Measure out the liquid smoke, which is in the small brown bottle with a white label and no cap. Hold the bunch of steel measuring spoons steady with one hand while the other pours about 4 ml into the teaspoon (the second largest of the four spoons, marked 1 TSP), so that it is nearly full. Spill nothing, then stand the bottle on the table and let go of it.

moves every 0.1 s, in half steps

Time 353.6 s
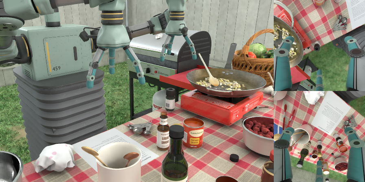C520 R481554413500600500575500566142t500418647i571541647m429541647e411507407 L539557503500600500425500434142t500582647i571459647m429459647e537526567

R496498500t500501500i499499500m501499500 L496496500
Rt500502500i495497501m505497501
Rt500502500i479488506m521488506
Rt500503500i479488505m521488505 L498498501
Rt500504500i479488503m521488503 L498498501
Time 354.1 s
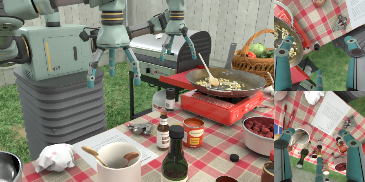C520 R481554413500600500575500566121t500421647i555531651m445531651e411507407 L539557503500600500425500434142t500582647i571459647m429459647e537526567

Rt500505500i479488501m521488501
Rt500506500i479488499m521488499
Rt500508501i483490498m517490498
Rt500511500i488493497m512493497
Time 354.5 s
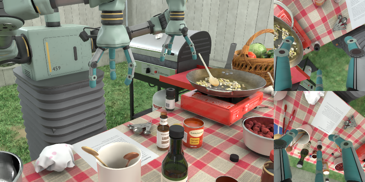C520 R481554413500600500575500566078t500429647i530517651m470517651e411507407 L539557503500600500425500434142t500582647i571459647m429459647e537526567

Rt500511499i492496496m508496496
Ri494497496m506497496
hold
Rt500501500
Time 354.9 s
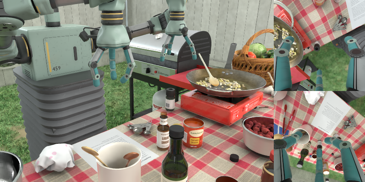C520 R481554413500600500575500566056t500440646i521512646m479512646e411507407 L539558503500600500425500434142t500582647i571459647m429459647e537526567

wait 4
R495496503
hold
hold
hold
R496496500
hold
hold
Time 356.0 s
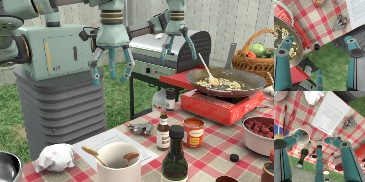C520 R481554413500600500575500566056t500440646i521512646m479512646e411506407 L539557503500600500425500434142t500582647i571459647m429459647e537526567

R493502499507500497500 L493500499500496500500t500496500i496502500m504502500
R489506496514500493500 L490506498500490500500t500488500i489506500m511506500
R484514494523500489500 L488512497501482502500t500488500i490506500m510506500e501502497
R480518492533500485500 L487516495501476502500t500490500i491506500m509506500
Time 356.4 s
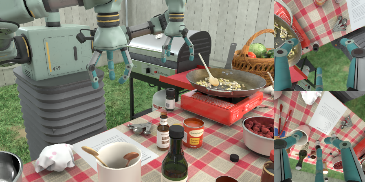C520 R479555412504600509575492565056t500440646i521512646m479512646e408509405 L538559502499600500429500430124t500570647i560465647m440465647e537527567

R476522491541500479500 L482522495499468503500t500494500i491506500m509506500
R473524490550502474500 L480528494499462503500t500495500i490505500m510505500
R472526491554502470500 L478534495500458504500t500495500i490505500m510505500
R471526494555504467500 L477536493500454504500t500494500i490505500m510505500
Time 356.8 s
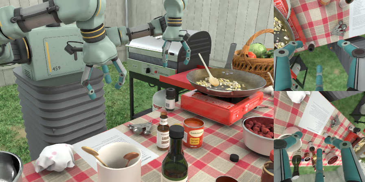C520 R476559412518592535572464559056t500440646i521512646m479512646e399521395 L535564501497600500445498416101t500563647i549472647m451472647e538530567

R471524496554506465500 L475538494501454506500t500492500i490506500m510506500
R471522498555508463500 L475538494500452504500t500492500i490506500m510506500
R471522500555512461500 L475538494500452504500t500491500i490506500m510506500
R471522500553514462500 L475538494500452504500t500492500i490506500m510506500
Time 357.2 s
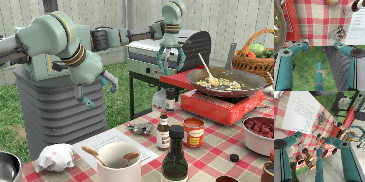C520 R473563412537571559564434539056t500440646i521512646m479512646e386540388 L532571500495600499470497405076t500552647i537479647m463479647e539536567

R474520501551518463500 L475538494500452504500t500492500i489506500m511506500
R476520505551520463500 L475538494501452506500t500489500i489506500m511506500
R479520508551522463500 L475538494501452506500t500488500i489507500m511507500
R481522511551524463500 L475538494501452506500t500488500i489507500m511507500
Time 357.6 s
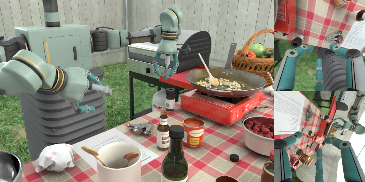C520 R470566413557543570551414511056t500440646i521512646m479512646e372559387 L528578499492600497497497400047t500539647i524486647m476486647e539542566

R484522512551528467500 L477538493500452504500t500487500i489507500m511507500
R487522515550530470500 L477538493500452504500t500487499i488507499m512507499
R490524516551532472500 L475538494500452504500t500487499i494503499m506503499
R496526520550534474500 L476538496500452504500t500487500i494503500m506503500
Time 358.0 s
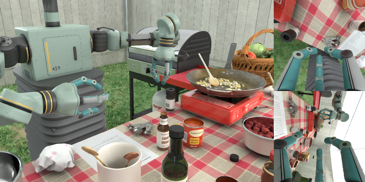C520 R469569415574512567534408478056t500440646i521512646m479512646e360578392 L524584498490599495524498403019t500522646i513493647m487493647e539547566

R499528521550538479500 L476538496500452504500t500488500i497502500e499546498
R504530522552538484500 L477538493500452504500t500498499i494503498m506503498e499544498
R509532524553540490500 L477538493500452504500t500489494i483510489m517510489e498544496
R516536528553538495500 L477538493500452504500t500496499i495503498m504503498
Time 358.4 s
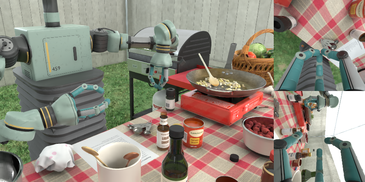C520 R470574418586488549519417447056t500440646i521512646m479512646e352594401 L521591496490599492550499413000t500511644i506498644m494498644e539554566

R523540529555538503500 L475540494501452506500t500488495i488506492m512506492
R530544530553536510500 L475542494501452506500t500488494i484507489m516507489
R541556531557530517500 L478546491501452506500t500502502i504496502m496496502
R550560525558526524500 L480548485500452504500i506496503m495496503
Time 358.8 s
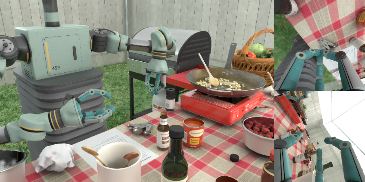C520 R475581424595482527510438422056t500440646i521512646m479512646e350602407 L517598496489599489571501430002t500510645i507497645m493497645e538561566

R558566524555522532500e543462464 L482552484500450504500
R559564525551518538500e557446453 L480552490500452504500
R559566532546512545500e571442453 L476554496500452504500i501499500
R559568532542506551500e582444459 L474556497500452504500
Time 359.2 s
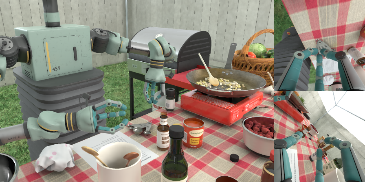C520 R486592427599496514512466407056t500440646i521512646m479512646e358596401 L514607494489599487588503452008t500512646i511494646m490494647e537568567

R564568527538502553500e592440461 L478558495500454504500i499500500
R566568522535498554500e596438465 L481558493500458504500
R562560519530496550500 L485554492500462504500
R552550517525494543500 L487546495499468503500
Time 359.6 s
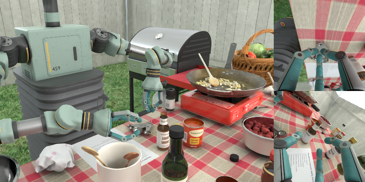C520 R496603430597519516519487403056t500440646i521512646m479512646e373587396 L511616493490598485596505472008t500512646i510494646m490494647e534575567

R540538514519494535500 L488536497501476502500
R528528509513496527500 L490524498501482502500
R518516505508498516500 L493514499
R507506501 L495504498500494500500
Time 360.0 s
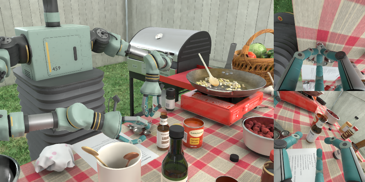C520 R502609432592533521522499403056t500440646i521512646m479512646e383578393 L510622492491598484598507484008t500512646i510494646m490494647e533579568

L497500499
hold
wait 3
L496496502
L496494502
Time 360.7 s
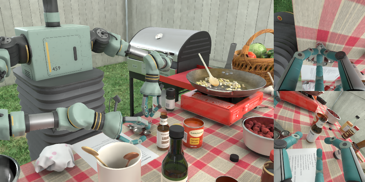C520 R502609432592534521522500403056t500440646i521512646m479512646e384577393 L510622492491598484599507485008t500512646i510494646m490494647e533580567

hold
hold
hold
R511504504501500502500 L494502492
R528512507500500504500 L491506480
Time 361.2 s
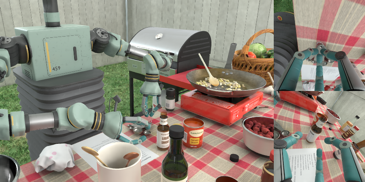C520 R502609432592534521522500403056t500440646i521512646m479512646e384577393 L510621492491598484599506485008t500512646i510494646m490494647e533580567

R545520510498500505500 L485512467
R556526511499500507500 L484518461
R561530513499500507500 L486522467
R561530516499500507500 L489524477
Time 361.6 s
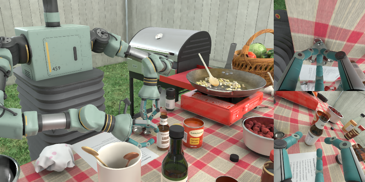C520 R511614434590538521523500403056t500440646i521512646m479512646e394577395 L508625486491598484599507485008t500512646i510494646m490494647e533583561

R554528516 L492520488
R547524515 L496514495
R535518517 L497510499
R521512517 L497508499
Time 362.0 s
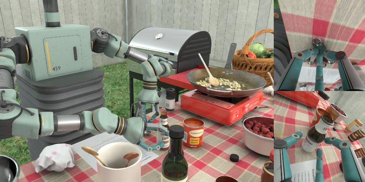C520 R520619436589539521523500403056t500440646i521512646m479512646e403579399 L507628485491598484599507485008t500512646i510494646m490494647e532585560

R509506514
hold
hold
hold
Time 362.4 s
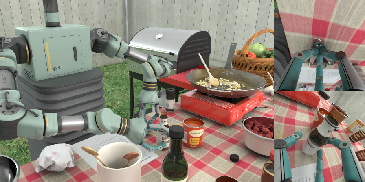C520 R521620438589540521522500403056t500440646i521513646m479513646e404580401 L507629484491598484599506485008t500512646i510494646m490494647e532585560

Rm499498501
Rm498498501
R498496501m498497501 Lt500500501
R499496503
Rm499497499
Rm501498498
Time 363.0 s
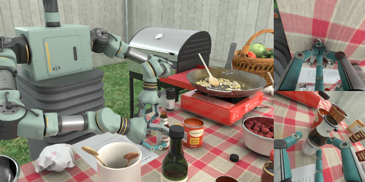C520 R521620438589540521523500403057t500440646i521513646m477511647e404580401 L507628484491598484599506485007t500511647i510494646m490494647e532585560

Rm502499498
Rm503501498
Rm503502499 L496500502
Rt500515500m502503500
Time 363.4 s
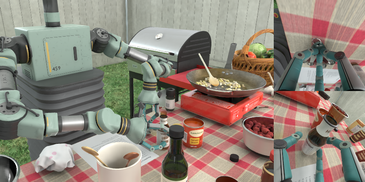C520 R521620438589539521523500403055t500441647i521513646m480512645e404580401 L507628484491598484599506485007t500511647i510494646m490494647e532585560

Rt500524501m499501501 Lt500501500
Rt500515504
Rt500510505m498499501
Rt500511504i500498500m498498501
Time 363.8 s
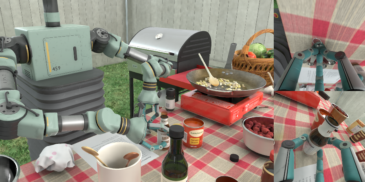C520 R521619438589539521523500403046t500457652i521514647m479514646e404580401 L507629485491598484599506485007t500511646i510494646m490494647e532585560

Rt500512504i501497501m497496502
Rt500517501i501495500m496494501
Ri501493500m497492501
R499500498i500491498m498490499
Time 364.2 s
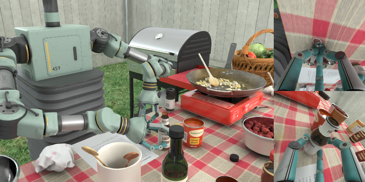C520 R521619438589539521523501403046t500459655i522515648m478515648e404580401 L507629485491598484599506485007t500511646i510494646m490494647e532585560

Ri500489497m499488497
hold
hold
hold
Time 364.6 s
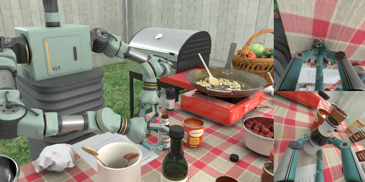C520 R521619438589539521523501403046t500458655i521514647m478514647e405580401 L507629485491598484599506485007t500511646i510494646m490494647e532585560

R496486502496500502500
R496474502495500504500
R496464506491498509500e523434487 Lt500502500
R495460509484496514500e533410486 Lt500502501
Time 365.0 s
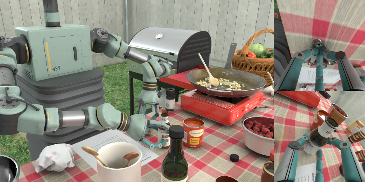C520 R521617438588542520523499403046t500458655i521513646m477514647e406576400 L507629485491598484599506485007t500511646i510494646m490494647e532585560

R493460512479494521500 L497500499
R490462511474492525500
R491460513469488528500
R490460511467484529500 Lm500499500
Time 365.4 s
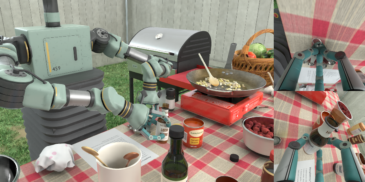C520 R520611440580557517529487405046t500458655i521513646m477514647e413556399 L507629485491598484599506485007t500511646i510494646m490494647e532585560

R490462511467478529500
R491466509467476529500e569322567
R492472506466474527500e569332585
R492476506467472524500e566352597
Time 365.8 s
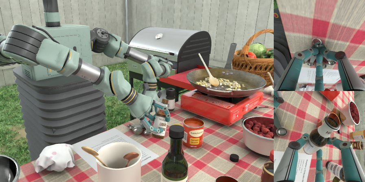C520 R519607442568572515545476414046t500458655i521513646m477513647e423529407 L507629485491598484599506485007t500511646i510494646m490494646e532585560

R491480504467470520500e554386592
R493484503468468517500e537432564
R492488506467466515500e516484524
R491496509469464515500e504522494 Lm500501500
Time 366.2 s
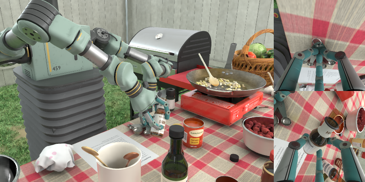C520 R518605442558581512562466429046t500458655i521513646m477513647e430515418 L507629485491598484599506485007t500511646i510494646m490494646e532585560

R489502510470462512500e501536484
R490504507469462510500 Lt500503501
R492506506470460507500
R494508507472460507500 L498500501498500501500
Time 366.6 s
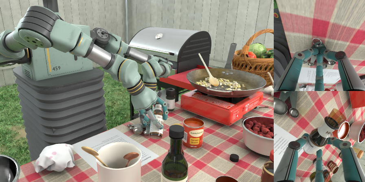C520 R517606443550586509577460451046t500458655i521513646m477513647e430518417 L507629484491598484599506485007t500512646i510494646m490495646e532585560

R494512505473460504500
R494516505474458501500 Lt500502502m500499501
R495520503474458501500
R495524503476456500500
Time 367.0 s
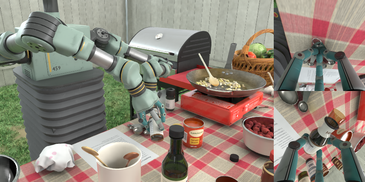C520 R516610444547588508587456477046t500458655i521513646m477513647e432522417 L507629484491598483599507485007t500511647i510494646m490494647e532585560

R496528500479458499500
R496530500480458496500 Lt500503501
R497528499483468497500
R497526499485476496500 Lm499500500
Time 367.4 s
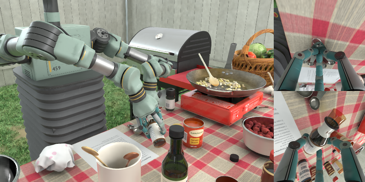C520 R516615444546588508589454501046t500458655i521513646m477513647e432528415 L507629484491598483599507485007t500511647i510494646m490494647e532585560

R498520501485488496500
R496514502485494496500 Lt500504501
R496510502484498494500e511506510
R496508502484500494500e510512506
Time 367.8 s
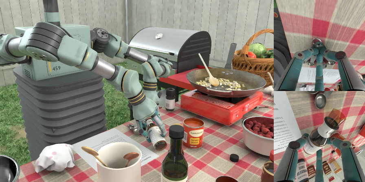C520 R516618444548588503587452509046t500458655i521513646m477513647e434529417 L507629485491598483599507485007t500512646i510494646m490494647e532585560

R496508502485500496500e510514506 Lt500503502m499499500
R496504502487500495500e508506507
R496502502
hold
